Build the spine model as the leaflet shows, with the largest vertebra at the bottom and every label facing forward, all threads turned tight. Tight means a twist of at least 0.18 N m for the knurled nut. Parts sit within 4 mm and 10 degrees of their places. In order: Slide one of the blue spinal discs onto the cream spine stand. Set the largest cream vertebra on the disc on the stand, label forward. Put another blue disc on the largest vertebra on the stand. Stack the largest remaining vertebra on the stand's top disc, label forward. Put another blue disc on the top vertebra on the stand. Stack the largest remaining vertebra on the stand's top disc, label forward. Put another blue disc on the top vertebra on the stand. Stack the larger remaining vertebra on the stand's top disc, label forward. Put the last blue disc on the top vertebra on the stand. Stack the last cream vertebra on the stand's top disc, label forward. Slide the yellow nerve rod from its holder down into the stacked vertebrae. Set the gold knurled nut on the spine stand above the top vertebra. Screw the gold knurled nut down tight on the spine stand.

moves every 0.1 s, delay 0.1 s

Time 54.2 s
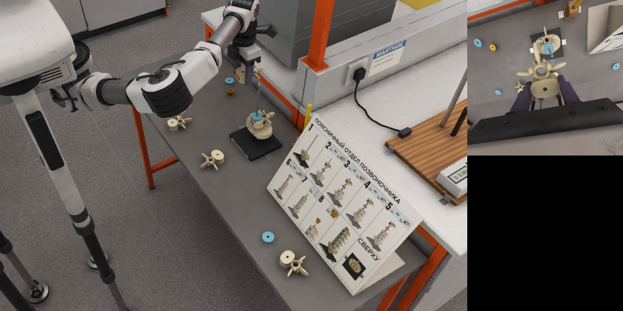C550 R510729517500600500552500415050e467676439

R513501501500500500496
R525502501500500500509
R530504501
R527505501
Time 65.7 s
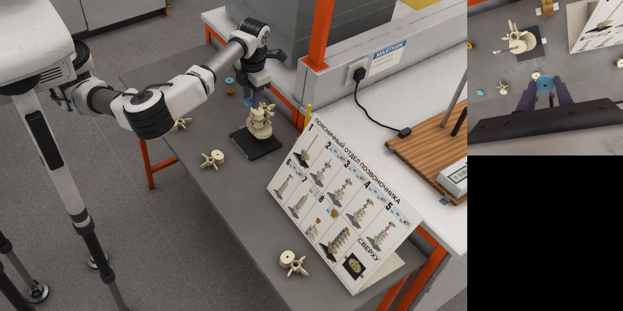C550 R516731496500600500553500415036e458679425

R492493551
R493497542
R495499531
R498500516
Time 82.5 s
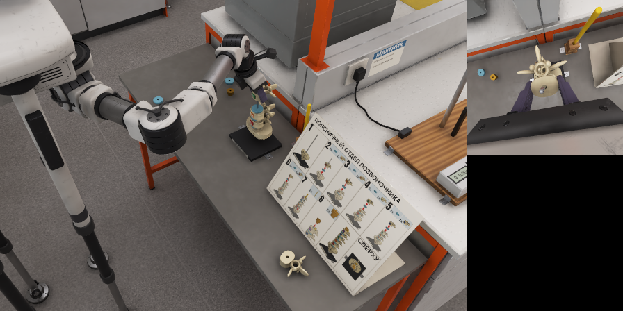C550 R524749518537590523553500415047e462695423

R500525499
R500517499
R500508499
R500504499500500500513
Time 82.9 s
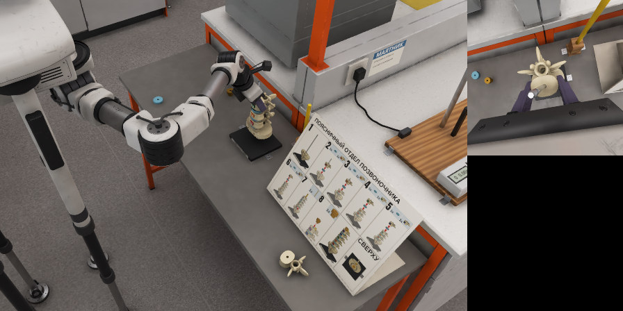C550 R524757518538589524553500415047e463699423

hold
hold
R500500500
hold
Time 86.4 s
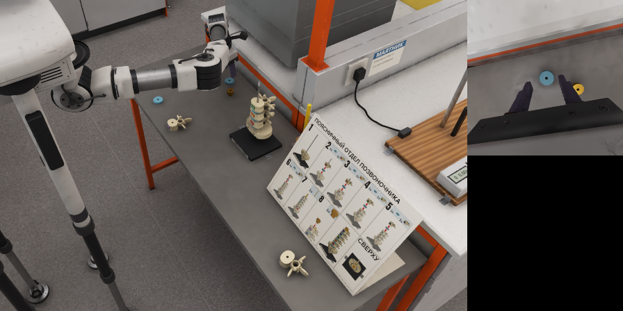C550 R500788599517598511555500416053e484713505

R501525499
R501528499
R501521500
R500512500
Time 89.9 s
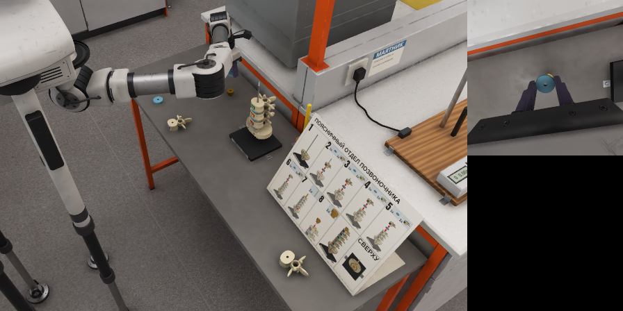C550 R504773580518598511554500416036e486703484

R506468455
R506467455
R506467455e488487457
R506467455
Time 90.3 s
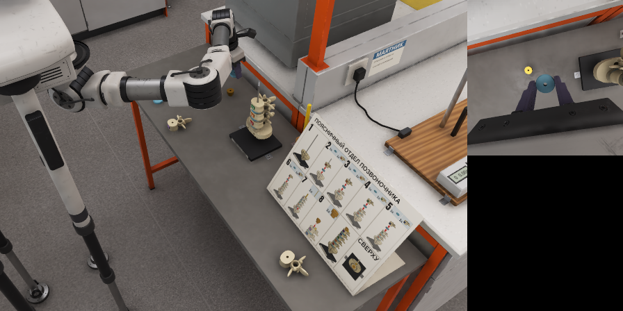C550 R506760561518598511554500416036e483695465

R506468455
R506467455500501501500
R506467455
R506467455
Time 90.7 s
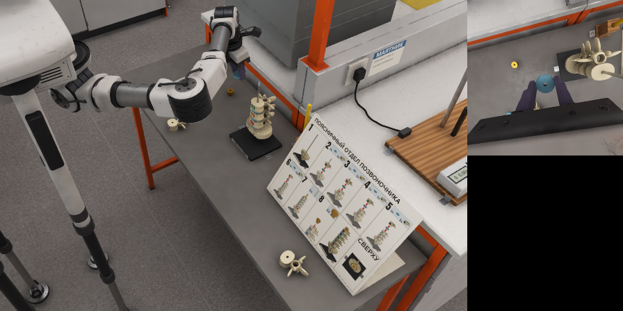C550 R509746542518598512554500416036e477690448

R506469456
R505472462
R504478469
R503485480
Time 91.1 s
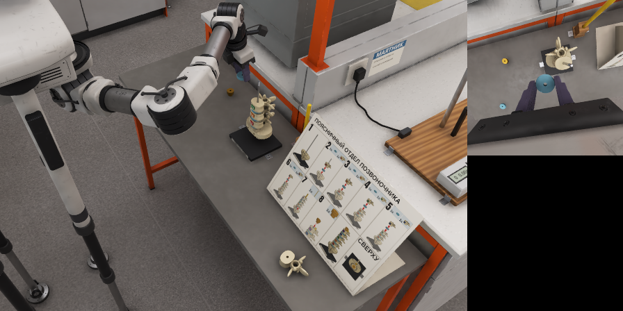C550 R511733524517598512553501415036e468685434

R502492488499501500500
R501497495
hold
hold
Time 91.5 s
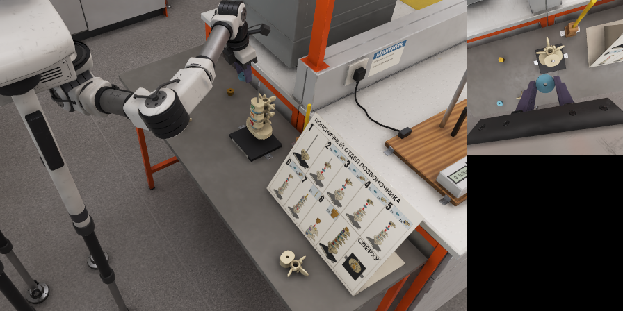C550 R512728518517598511553500415036e465684431

hold
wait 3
R514501499500500500496
R526502499500500500509
R528505499
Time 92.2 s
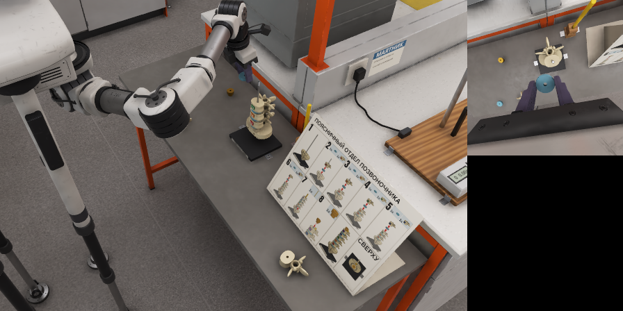C550 R514728518517598511553500415036e466684432

R522506499
R512507499
R504509500
R500510500
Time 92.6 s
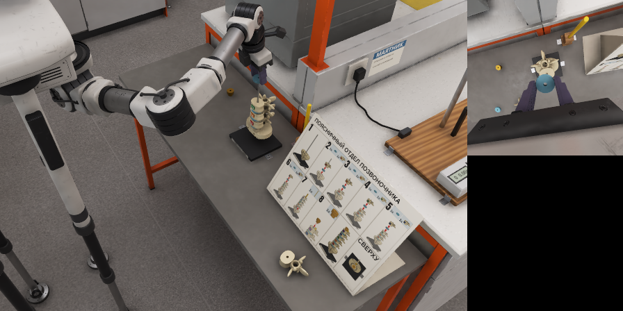C550 R523731518517598511553500415036e468686435

R500509500
R500505500
R500502500
hold
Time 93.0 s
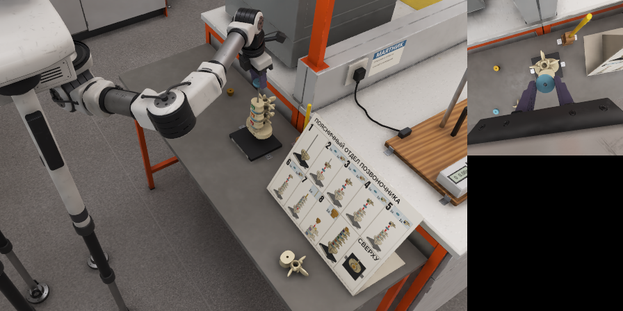C550 R523734518517598511553500415036e469687434

hold
R500508500502500497500
R500516500504500493500
R500521499507500489500
R500521499509500486500
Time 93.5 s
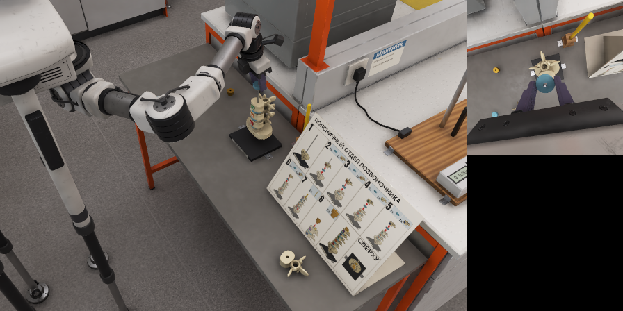C550 R523738518522597513553500415036e467689432

R500524500508500488500
R499526500505499492500
R499522500502500496500
R500515500501500498500
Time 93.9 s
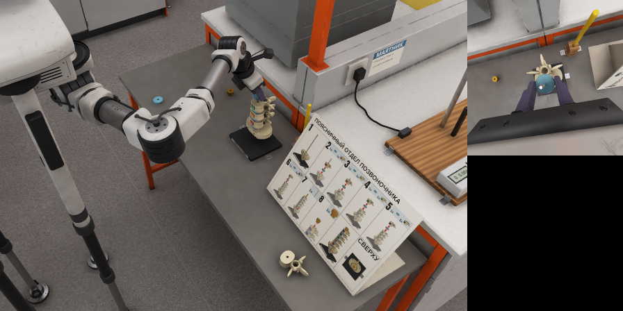C550 R523749518538590524553500415037e462699423

R500508499
R500504499500500500512
hold
hold
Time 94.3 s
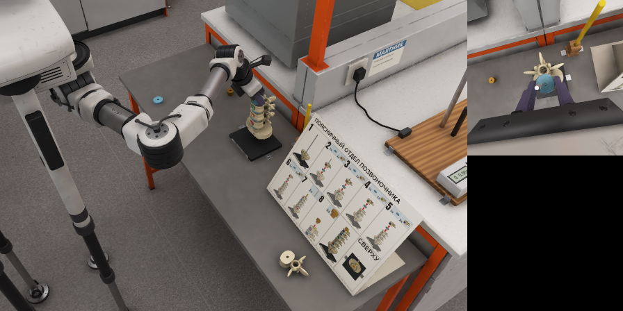C550 R523752518539589524553500415036e462700422

hold
hold
hold
hold
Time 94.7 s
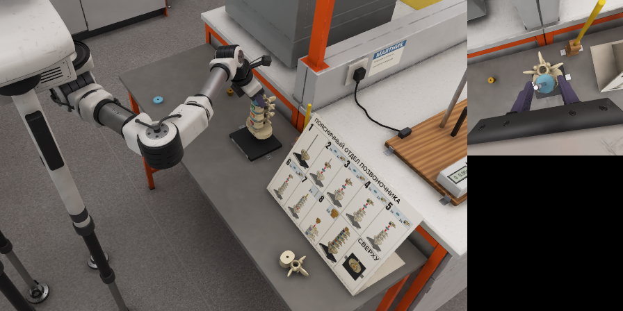C550 R523752518539589524553500415048e462700422

hold
R491491495
R481481488
R470475480499504502500
R468477472498510503513e476486481
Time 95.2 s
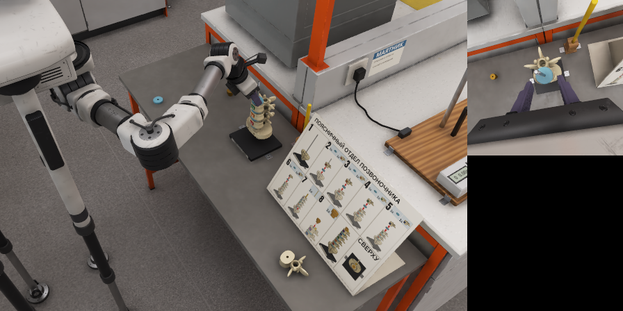C550 R518747514539589524552500415048e459698420

R482491462498514505500e476494481
R500507452498516506500e477500482
R511516448498517506500
R513519448498517506500
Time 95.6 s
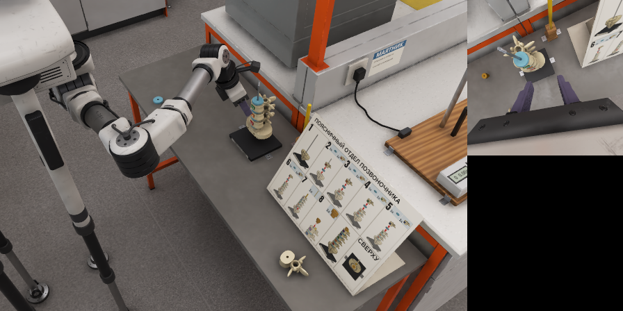C550 R513745497536592513534500406051e449695412

R514518448498516506500
R515519448499516506500
R515519448499516506500
R514519449499516505500
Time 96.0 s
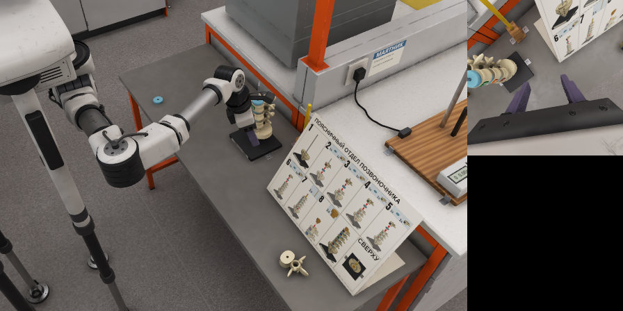C550 R519753476530595504511501401061e443697407

R514518449499516505500
R514518449500516505500
R514518450501516506500
R514518450501516506500
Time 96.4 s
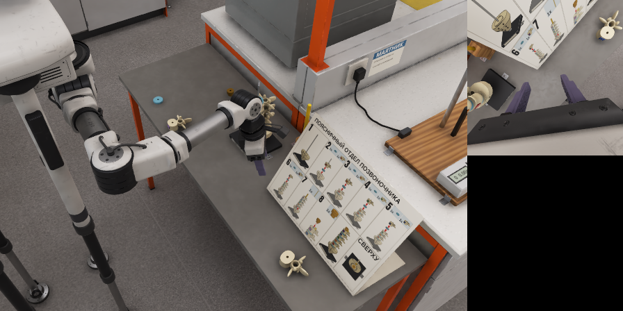C550 R525760455523597498488501401061e439700404

R514518450501516505500
R514518450501516505500
R514518450501516505500
R514518450501516505500
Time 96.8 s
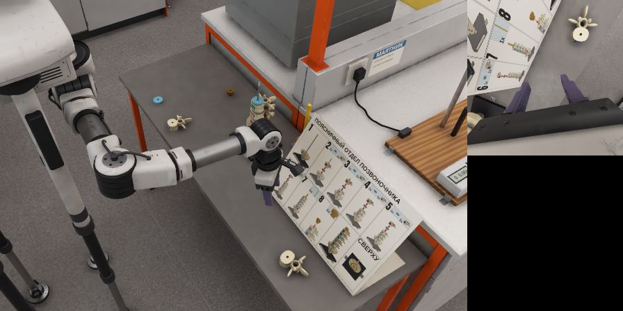C550 R532768434513599496465501406061e439704404

R514518451502516505500
R514518451502517504500
R514520453502517504500
R513522456503516504500
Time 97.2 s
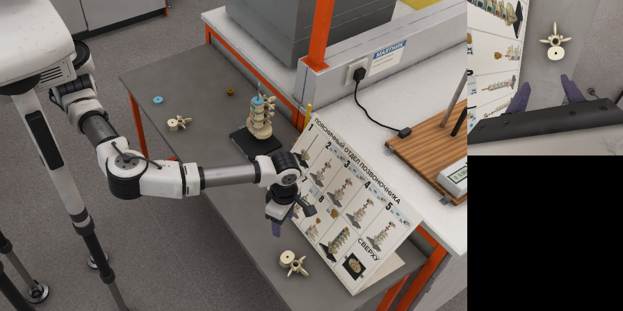C550 R538776413505600497443500418061e444708407

R509524471503513503500
R504524486502510502500
R502515496500506501500
R501505499
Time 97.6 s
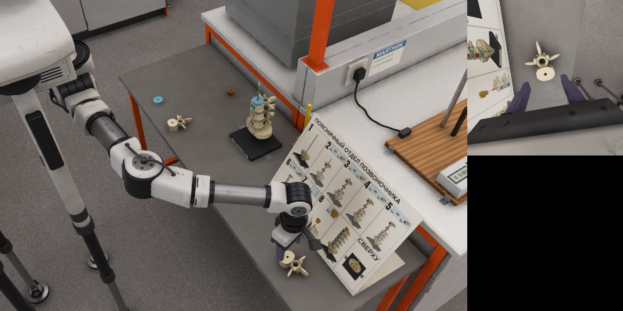C550 R541785402500600501430501429061e451715412

hold
hold
R500500500
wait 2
R500511499500497500500
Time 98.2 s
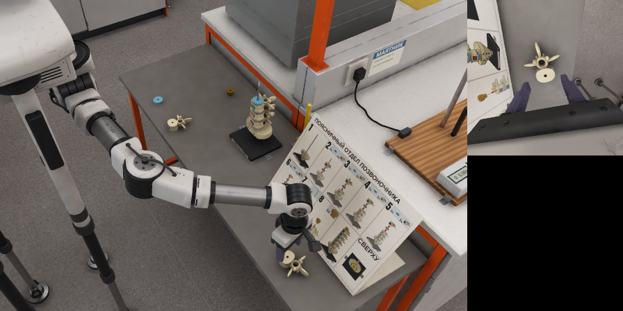C550 R541786402500600500429500429061e452715413

R500521499500495500500
R500526499500496500500
R500522500500498500500
R500518500
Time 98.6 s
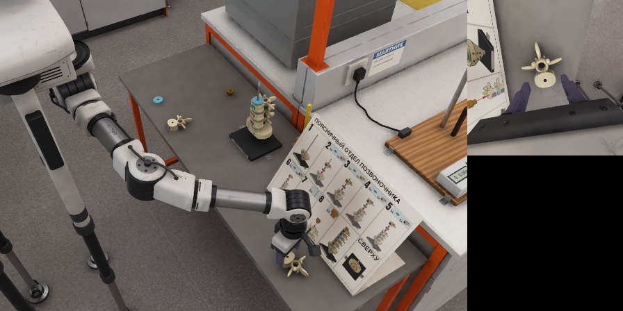C550 R541793402500600500433500426061e453719413

R500514500
R500509500
R500505500
hold
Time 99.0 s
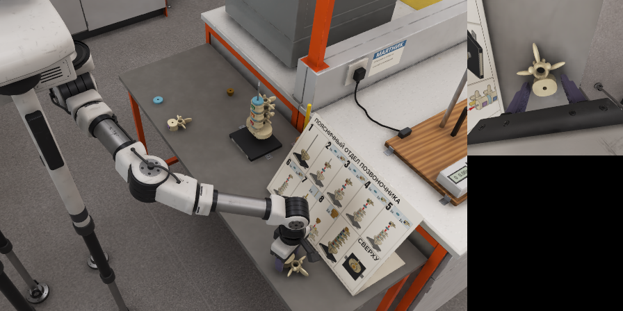C550 R541799402500600500433500426061e453722415

hold
R500500500500500500497
hold
hold
hold
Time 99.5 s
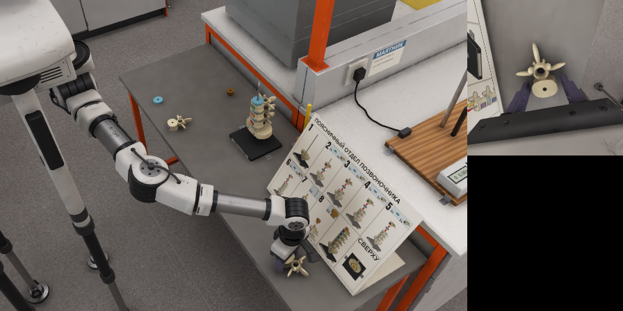C550 R541799402500600500433500426059e453722415

R500500500500500500497
hold
R500500500500500500497
hold
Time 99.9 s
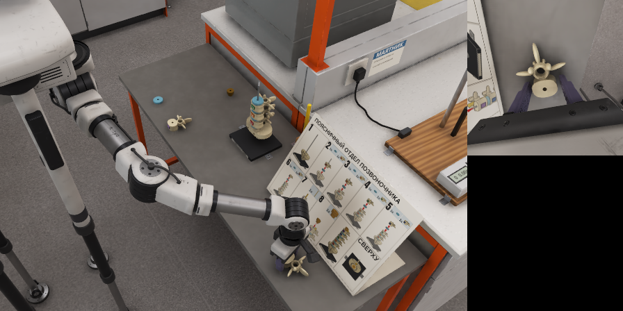C550 R541799402500600500433500426052e453722415

R500500500500500500497
hold
R500500500500500500497
hold
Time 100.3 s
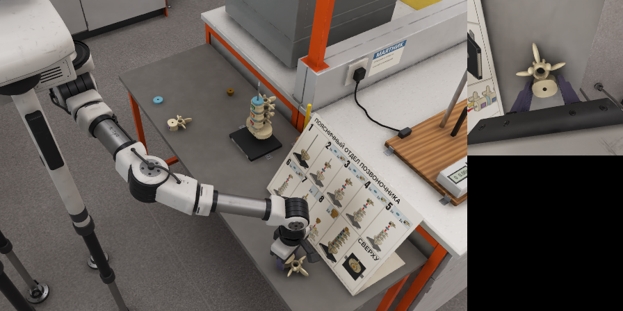C550 R541799402500600500433500426046e453722415

R500500500500500500497
hold
R500500500500500500497
hold
R500500500500500500497
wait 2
R500486502500496500500
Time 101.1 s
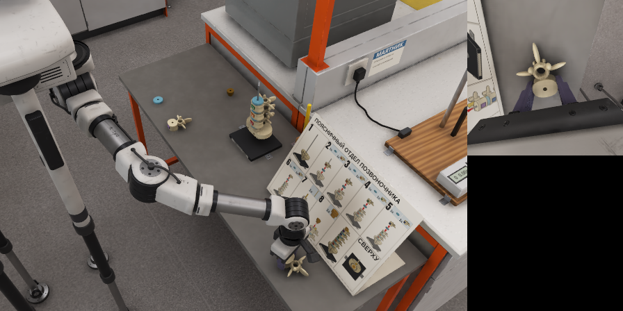C550 R541799402500600500433500426043e453722415

R499471505500492500500
R496460515500489500500
R493459526500487500500
R491462537500487500500e489483490
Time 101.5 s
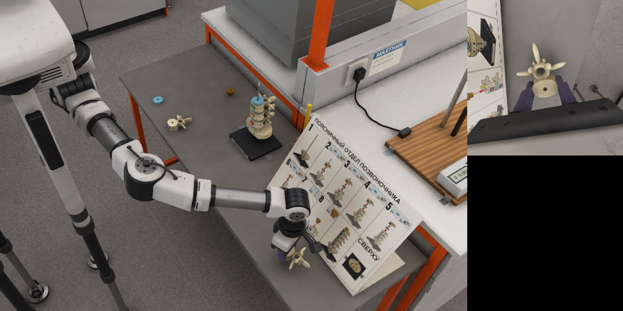C550 R540789405500600500441500420042e451717412

R490467542501487501500e490485493
R489470545501487501500
R488471545500487501500
R489470545500487500500
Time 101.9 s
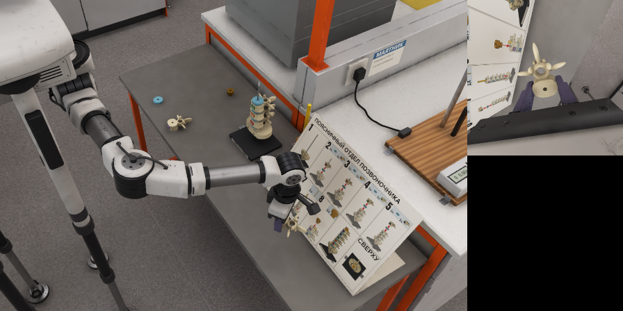C550 R536775421500600500457500410042e447709409

R489470545501487500500
R489471545501487500500
R489470546501487501500
R489470546500487501500
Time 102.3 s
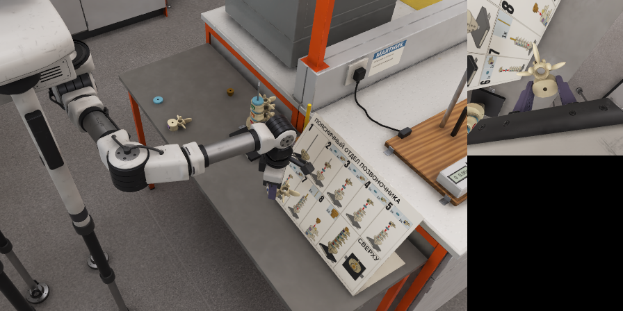C550 R530761442500600500477500403042e447700409

R489470545500487500500
R489471545500487500500
R489471545501487500500
R489470545501487501500
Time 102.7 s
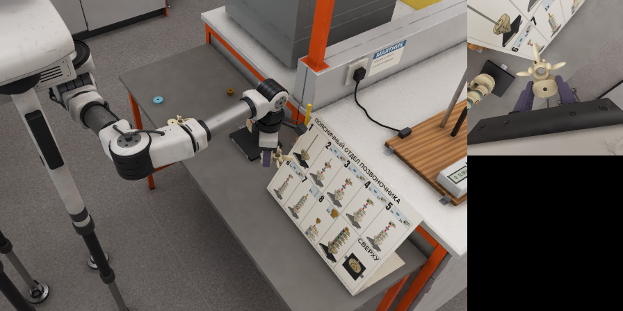C550 R525749461500600500496500400042e450694413

R488471544500487501500
R489470545500487500500
R489471545500487500500e516489518
R489470545501488500500
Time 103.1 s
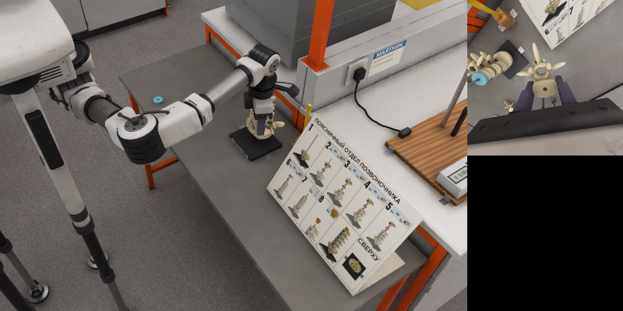C550 R521738477500600500513500401042e455688418

R489471545501487500500
R488472545500487500500
R488477546500486501500
R488490548500485501500
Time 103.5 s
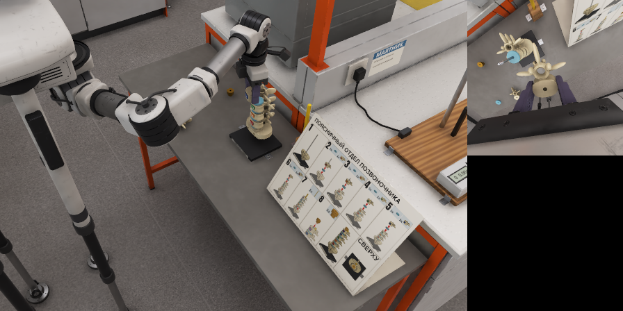C550 R516726496500600500531500405042e461683426

R489505547500485500500
R491515536500488500500
R494517523500492500500
R497512511501496500500
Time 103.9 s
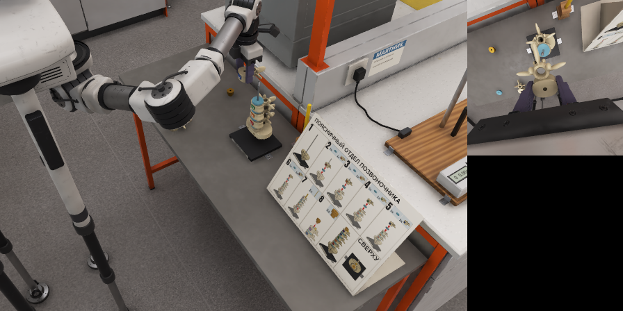C550 R511726515500600499550500413042e469682437

hold
hold
hold
hold
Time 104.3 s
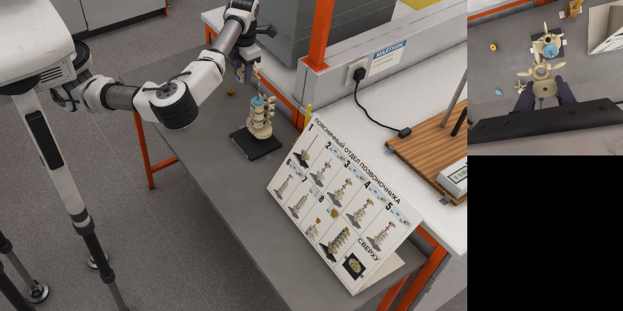C550 R510729517500600500553500415042e470684438

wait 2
R513501500500500500496
R526502500500500500509
R531503501
R527504501
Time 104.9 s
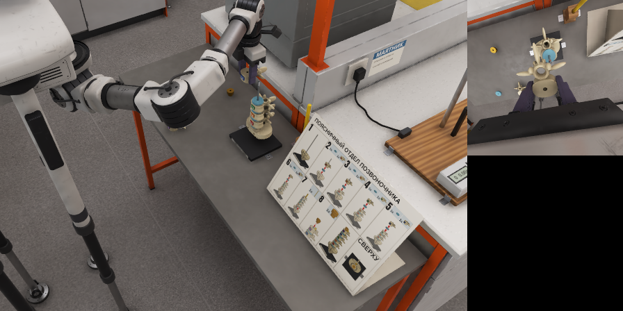C550 R517729517499600500553501415042e472685442

R516506500
R506508500
R501509500
R500508500
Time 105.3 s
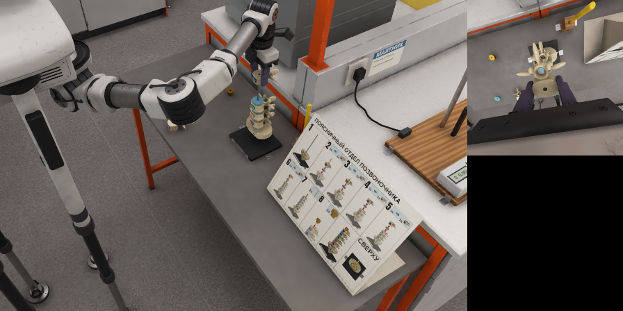C550 R523732518500600500553500415043e474686444

R500505500
hold
hold
R499513500
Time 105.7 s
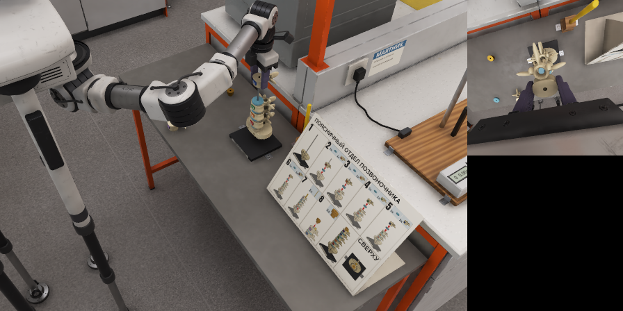C550 R523734518500600500553500415043e474687443

R500526500
R500533500
R500531500
R499524500
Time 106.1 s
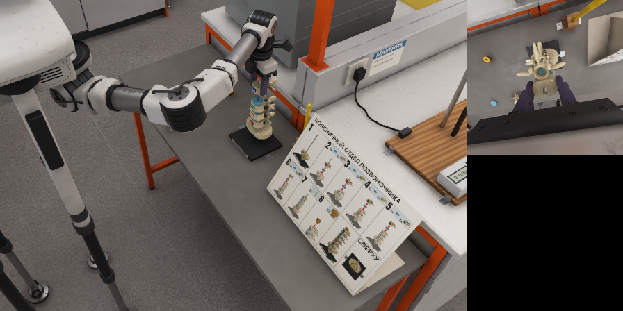C550 R523743518500600500553501415043e474691442

R500515500
R500507500
R500503500500500500513
R500501500
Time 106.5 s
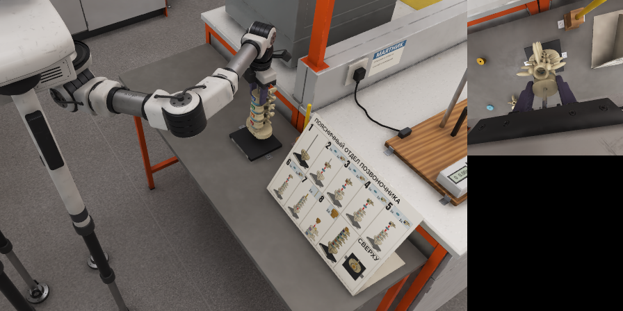C550 R523750518500600500553500415043e475695442

hold
hold
hold
hold
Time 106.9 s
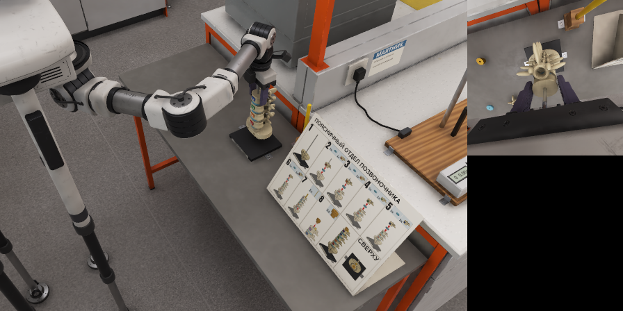C550 R523750518500600500553500415055e475695442

hold
hold
R491490495
R482478489
R471470484
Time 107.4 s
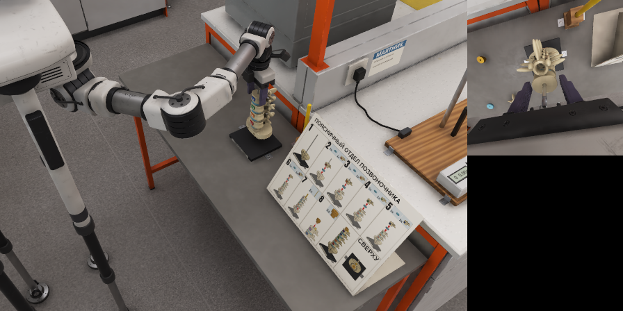C550 R521748516500600500553500415056e474694441

R464471485500500500497
R460489501500500500496
R458508519e500503499
R458521530499499501500
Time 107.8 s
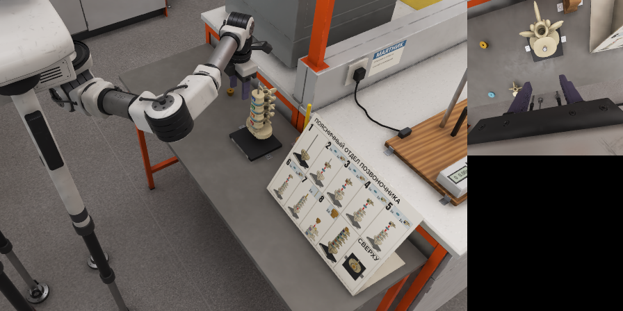C550 R506740514501600500553500415056e468688432

R460523532500499501500
R460523532
R460524532
R460524533
